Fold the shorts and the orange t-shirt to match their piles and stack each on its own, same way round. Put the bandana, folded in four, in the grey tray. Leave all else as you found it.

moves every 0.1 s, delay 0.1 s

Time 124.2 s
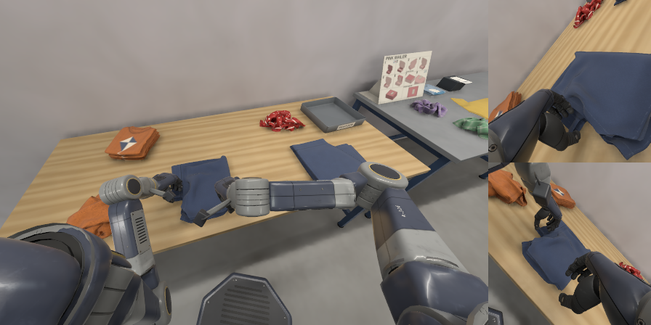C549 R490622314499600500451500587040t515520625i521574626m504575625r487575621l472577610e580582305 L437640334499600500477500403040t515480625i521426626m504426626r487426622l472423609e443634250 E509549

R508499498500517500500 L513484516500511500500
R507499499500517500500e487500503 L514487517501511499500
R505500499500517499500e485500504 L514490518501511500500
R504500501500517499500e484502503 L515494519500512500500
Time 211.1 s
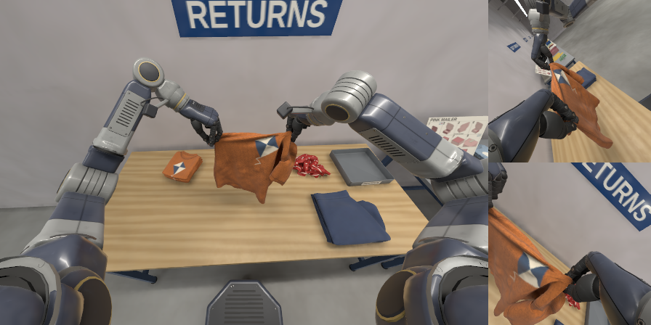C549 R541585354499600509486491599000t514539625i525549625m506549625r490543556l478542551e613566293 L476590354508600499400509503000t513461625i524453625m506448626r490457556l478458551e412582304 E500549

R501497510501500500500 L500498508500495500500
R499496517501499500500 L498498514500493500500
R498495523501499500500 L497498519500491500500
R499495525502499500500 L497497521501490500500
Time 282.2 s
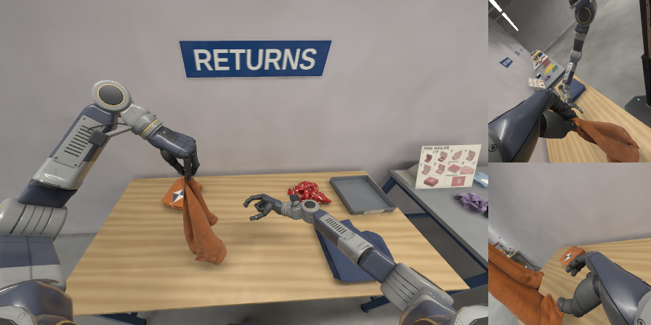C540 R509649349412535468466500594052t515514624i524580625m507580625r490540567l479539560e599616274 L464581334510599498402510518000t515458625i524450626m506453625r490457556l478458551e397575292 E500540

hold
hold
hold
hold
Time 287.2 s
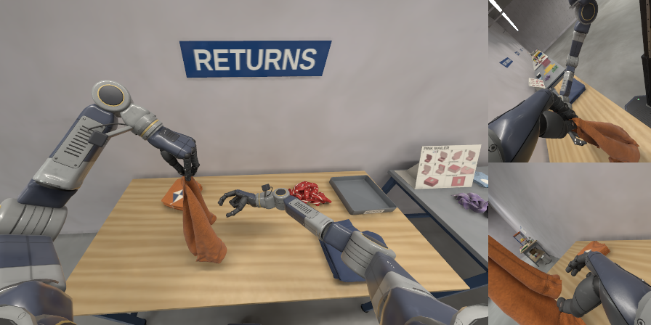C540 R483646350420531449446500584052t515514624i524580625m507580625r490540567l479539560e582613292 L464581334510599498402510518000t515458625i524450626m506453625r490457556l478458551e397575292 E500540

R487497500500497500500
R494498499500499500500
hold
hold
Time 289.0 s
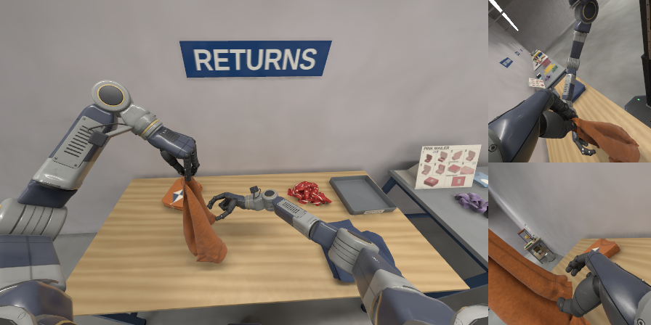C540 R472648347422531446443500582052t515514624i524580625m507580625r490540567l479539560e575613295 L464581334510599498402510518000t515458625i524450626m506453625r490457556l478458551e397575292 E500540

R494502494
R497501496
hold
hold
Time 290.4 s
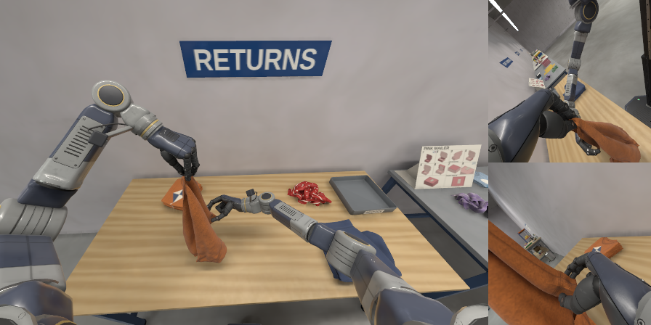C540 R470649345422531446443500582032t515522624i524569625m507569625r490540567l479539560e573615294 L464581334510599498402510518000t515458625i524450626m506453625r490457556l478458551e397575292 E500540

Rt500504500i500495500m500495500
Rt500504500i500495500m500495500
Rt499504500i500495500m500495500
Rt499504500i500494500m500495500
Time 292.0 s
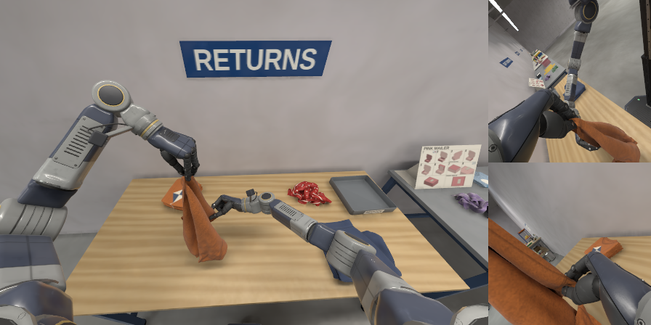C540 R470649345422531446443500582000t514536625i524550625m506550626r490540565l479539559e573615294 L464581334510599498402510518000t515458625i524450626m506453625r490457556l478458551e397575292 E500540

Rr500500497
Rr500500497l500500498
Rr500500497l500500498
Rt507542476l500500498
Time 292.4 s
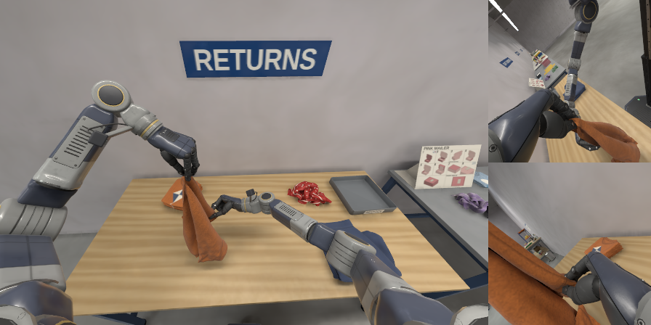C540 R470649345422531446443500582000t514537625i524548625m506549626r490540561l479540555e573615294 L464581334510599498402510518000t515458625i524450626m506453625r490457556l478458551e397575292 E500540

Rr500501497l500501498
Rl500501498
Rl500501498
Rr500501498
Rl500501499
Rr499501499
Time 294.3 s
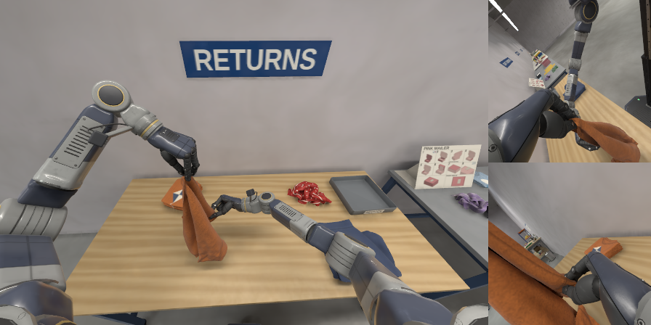C540 R470649345422531446443500582000t514537625i524548625m506549626r490543556l478542551e573616293 L464581334510599498402510518000t515458625i524450626m506453625r490457556l478458551e397575292 E500540

Re490510492
Re489510493
R503499498e491509493
R509497499501500498500e499506493 L502499499500498500500
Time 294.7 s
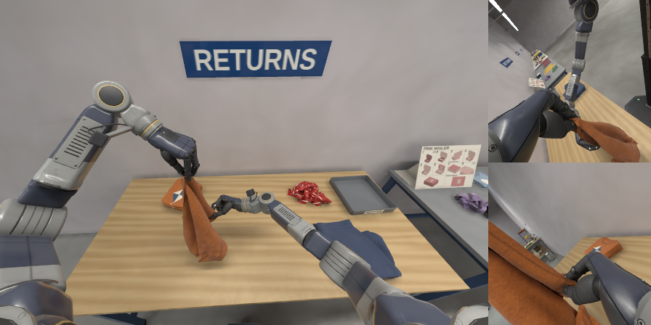C540 R470649345422531446443500582000t514537625i524548625m506549626r490543556l478542551e569620289 L464581334510599498402510518000t515458625i524450626m506453625r490457556l478458551e397575292 E500540

R516494498502501496500 L503500499500496500500
R525491498504502495500 L503501498500495500500
R529489497505502494500 L503501497500494501500
R530488497504502493500 L504501498500493501500
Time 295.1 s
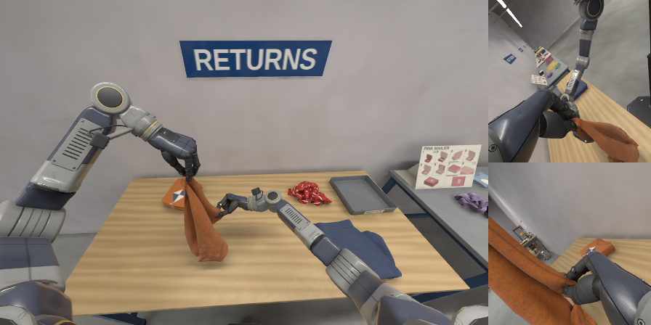C540 R478647345423538449445500583000t514537625i524548625m506549626r490543556l478542551e573623285 L465581334510599499401510511000t515458625i524450626m506453625r490457556l478458551e396576291 E500540

R529487498504502493500 L504501499500493501500
R528487498504502494500e521496493 L503502499500493500500
R528487497504502494500 L502502498500493500500
R527486497504502493500 L503502498501492500500
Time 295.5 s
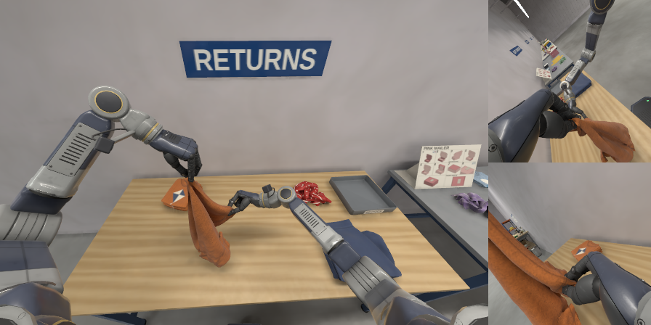C540 R490642345425549455448500585000t514537625i524548625m506549626r490543556l478542551e582622280 L465582334509600499400509501000t515458625i524450626m506453625r490457556l478458551e395576290 E500540

R526485497505501493500 L504502498500492501500
R526485496505501492500 L504502498500492501500
R526484495505501491500 L504502498500491501500e496499495
R527483495505502491500 L504502498500490500500e495498494
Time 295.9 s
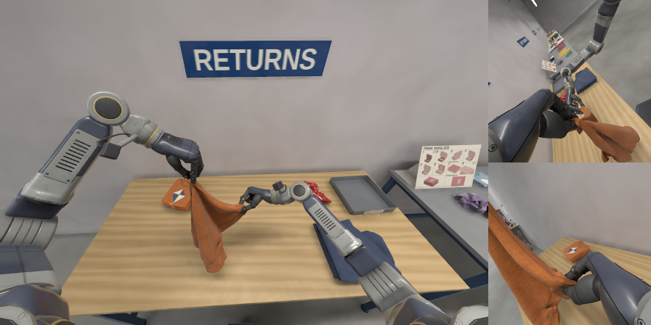C540 R502636344431560461451500587000t514537625i524548625m506549626r490543556l478542551e590621276 L467584334508600501401508489000t515458625i524450626m506453625r490457556l478458551e394577288 E500540

R526482493505501490500 L504503498500490501500
R526481492505501490500e521487498 L505503497500490501500
R526480491505501490500 L505503497500489501500
R525480490505501490500 L505503497500489500500
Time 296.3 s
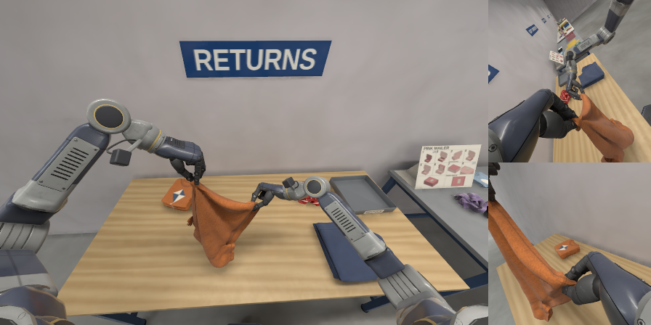C540 R514629342439573467453500588000t514537625i524548625m506549626r490543556l478542551e598616274 L469585334507600502404507474000t515458625i524450626m506453625r490457556l478458551e392577285 E500540

R523479490505501490500 L505504497500490500500
R521479490505501490500 L505504497500490501500
R519480491505501490500 L505504498500489501500
R517481492505501491500 L504504498500489501500
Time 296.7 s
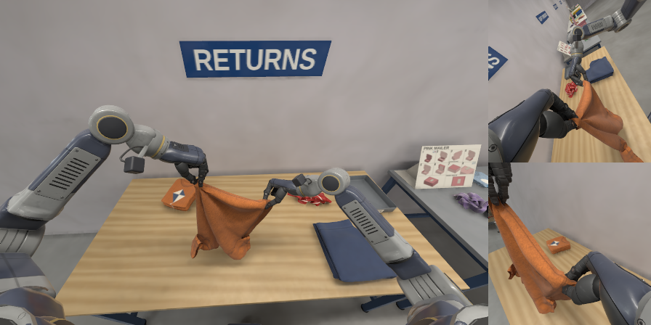C540 R524620338451583475455500589000t514537625i524548625m506549626r490543556l478542551e606611272 L471587333505600502409506459000t515458625i524450626m506453625r490457556l478458551e390577284 E500540

R515481492505501490500 L504504497500490501500
R512481492505501490500e513479506 L504504497500489501500e497494498
R511482493505501490500 L504504498500488501500
R511483493505500490500 L503505497499488501500
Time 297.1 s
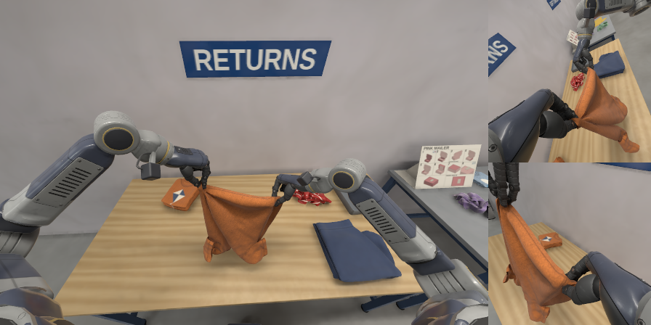C540 R530613336463591483457500590000t514538625i524548625m506549626r490543556l478542551e611603273 L472589333503600503417504444000t515458625i524450626m506453626r490457556l478458551e389575283 E500540

R510482494505500489500 L503505497499488500500
R509482494505500489500 L503505498499487501500
R508483494504500490500 L503506498499487501500
R507483494504500490500e508473509 L503506498500488501500
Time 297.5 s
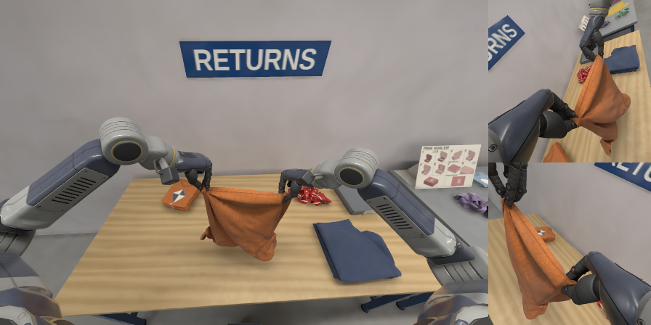C540 R535605334479597490457500590000t514538625i524548625m506549626r490543556l478542551e615594277 L474592332502600501429502429000t515458625i524450626m506453626r490457556l478458551e389573283 E500540

R506483494505500490500e507469509 L503506498500488501500
R505483494505500489500e504470511 L503505497499488501500
R504485494504500490500e501474511 L503505497499488501500
R502488496504500493500 L502504498500491501500
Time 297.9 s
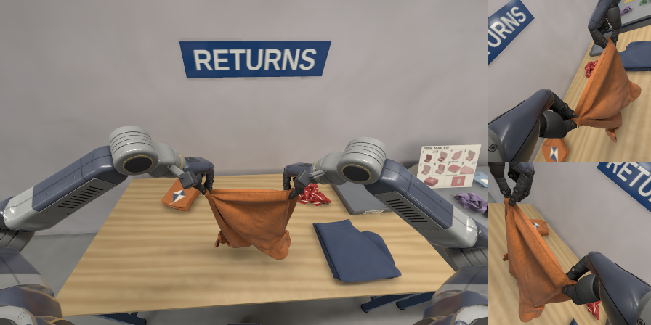C540 R539598332494600497457500590000t514538625i524548625m506549626r490543556l478542551e618582281 L475595332500600500443500418000t515458625i524450626m506453626r490457556l478458551e390571285 E500540

R500492497503500495500 L501503499500494501500
R500496498
hold
hold
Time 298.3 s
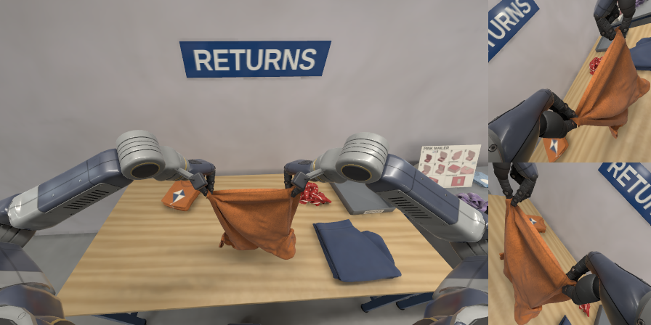C540 R539596332500600500457500590000t514538625i524548625m506549626r490543556l478542551e618577283 L475596332499600500450500414000t515458625i524450626m506453626r490457556l478458551e391569286 E500540

hold
hold
hold
R499499498
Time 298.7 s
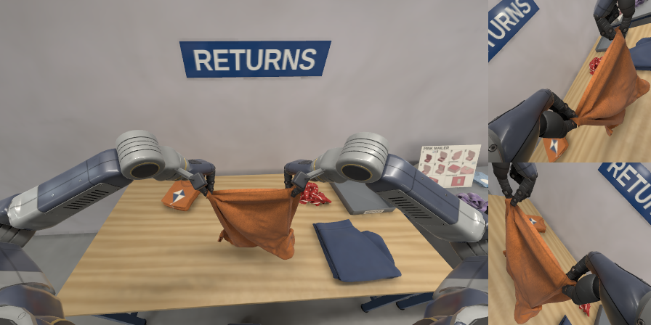C540 R539596332500600500457500591000t514538625i524548625m506549626r490543556l478542551e618577283 L475596332499600500449500414000t515458625i524450626m506453626r490457556l478458551e391569286 E500540

hold
hold
hold
hold
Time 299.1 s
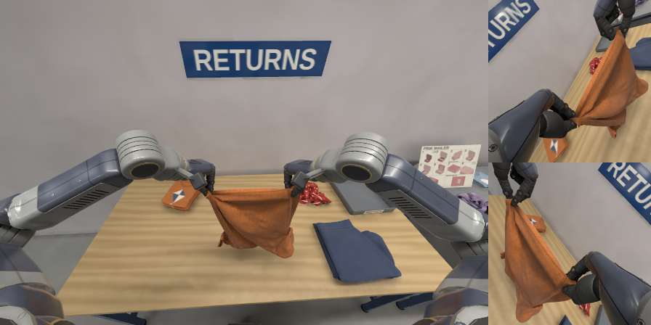C540 R539596332500600500457500591000t514538625i524548625m506549626r490543556l478542551e618577283 L475596332499600500449500414000t515458625i524450626m506453626r490457556l478458551e391569286 E500540

hold
hold
hold
hold
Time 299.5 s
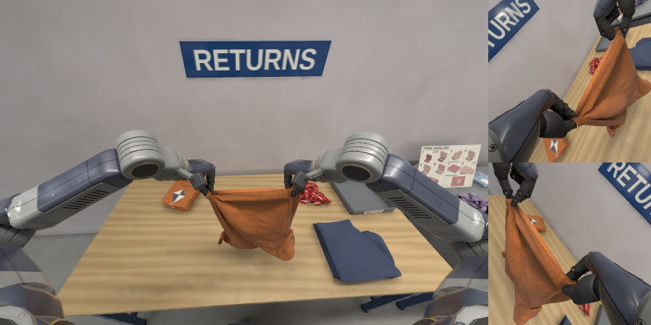C540 R539596332500600500457500591000t514538625i524548625m506549626r490543556l478542551e618577283 L475596332499600500449500414000t515458625i524450626m506453626r490457556l478458551e391569286 E500540

hold
hold
hold
hold
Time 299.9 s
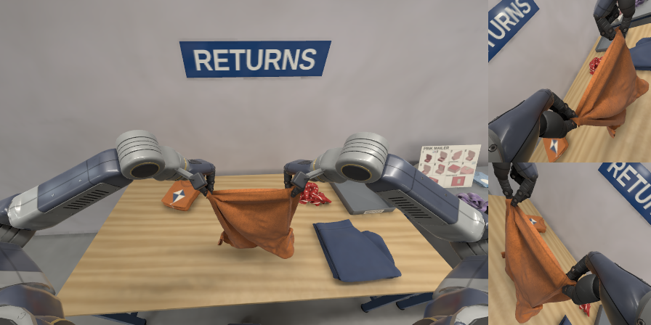C540 R539596332500600500457500591000t514538625i524548625m506549626r490543556l478542551e618577283 L475596332499600500449500414000t516458625i524450626m506453626r490457556l478458551e391569286 E500540

hold
hold
hold
hold
hold
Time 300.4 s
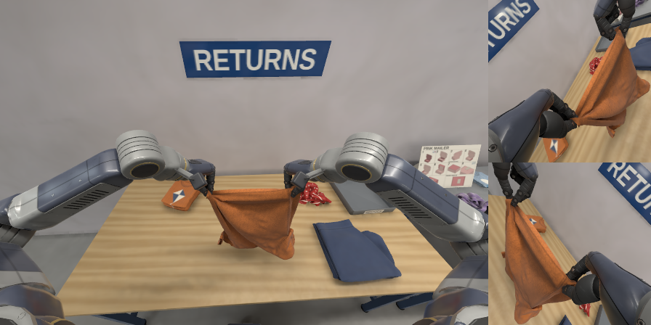C540 R539596332500600500457500591000t514538625i524548625m506549626r490543556l478542551e618577283 L475596332499600500449500414000t516458625i524450626m506453626r490457556l478458551e391569286 E500540

R500497505501501500500 L500497504501499499500
R500493512503501501500 L500493511502499499500e500496502
R500490519504501502500 L499490519504498498500
R501487524505502502500 L499488525505498498500
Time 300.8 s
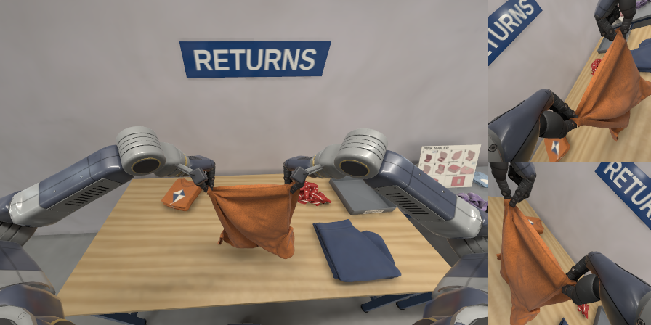C540 R539594336499600503459497591000t514538625i524548625m506549626r490543556l478542551e617576284 L475594336501600502450502413000t516458625i524450626m506453626r490457556l478458551e391568287 E500540

R501486526506502502500 L500486527505498498500
R501486527506502502500e496494507 L500485527506498497500
R501486526506502502500 L500486526506498497500
R501486526506502502500 L500486526506498497500e506497507
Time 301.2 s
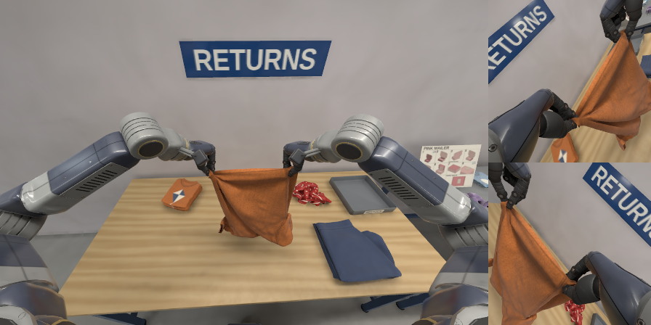C540 R539588348496599510461489592000t514538625i524548625m506549626r490543556l478542551e616575287 L475588348504599510453511412000t516458625i524450626m506453625r490457556l478458551e393568289 E500540

R501486526506502502500 L499486526506497498500e507496508
R501486526506502502500 L499486526506497498500e507497508
R501486527506502502500 L500486526506498497500e506498507
R500486527506502502500 L500486527506498497500
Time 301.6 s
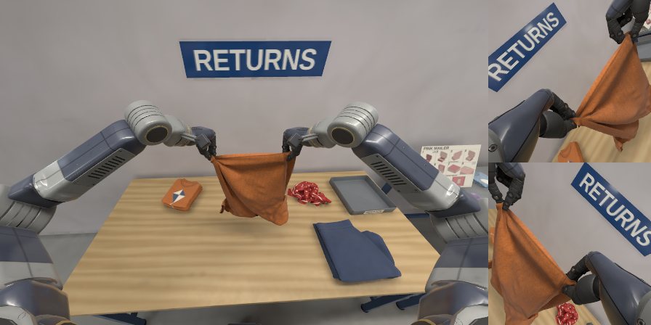C540 R539582360494598519465480591000t514538625i524548625m506549625r490543556l478542551e613573290 L475582361507598518457520412000t516458625i524450626m506453625r490457556l478458551e395566292 E500540

R501485526506503502500 L500486527506498497500
R501486526506502502500 L499486526506498497500
R501486526506502502500e493495508 L499486526506498498500
R501486526506502502500 L500486526506498498500
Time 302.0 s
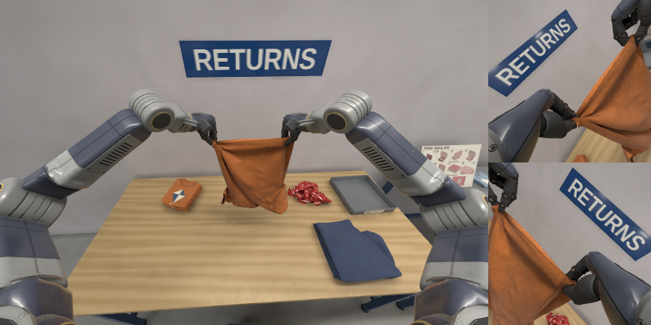C540 R540576373491596527468472591000t514538625i524548625m506549625r490543556l478542551e610571294 L475576373511596526460528413000t516458625i524450626m506453625r490457556l478458551e399566296 E500540

R501486526506502502500 L500486526506498497500
R501486526506502502500 L500486526506497497500e509497508
R500486526507502502500 L500486527506497497500e510494509
R501486526507503502500e490496509 L499486527506498498500
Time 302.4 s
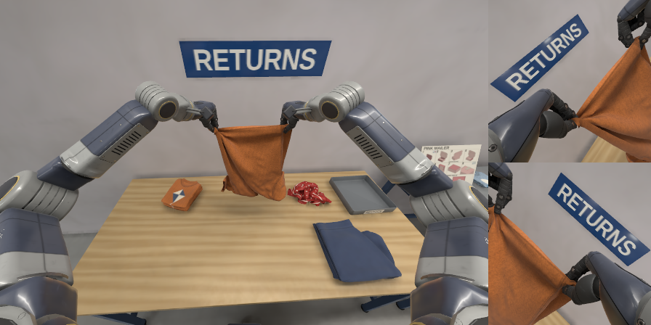C540 R540570386489593535472463589000t514538625i524548625m506549625r490543556l478542551e606569298 L476570386513593534464537414000t516458625i524450626m506453625r490457556l478458551e403565299 E500540

R501486526506503502500e488495510 L499486526506498498500
R500486525506502502500e488493510 L500486525506498497500
R500490520505501502500e490497508 L500490520504498498500
R500492514504501501500 L500492514503498498500
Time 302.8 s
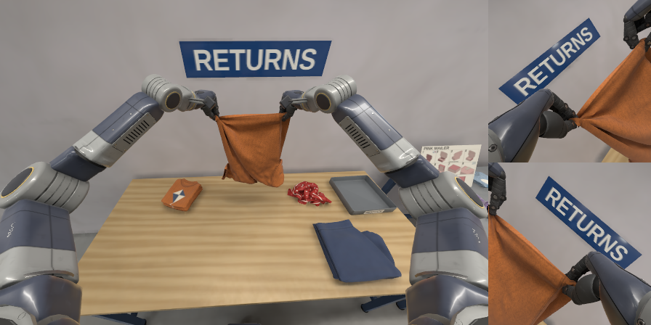C540 R540565398488590543476455586000t514538624i524548625m506549625r490543556l478542551e602567302 L475565398515590542468544416000t515458625i524450626m506453625r490457556l478458551e407562303 E500540

R501495506 L500495506503499499500
hold
hold
hold
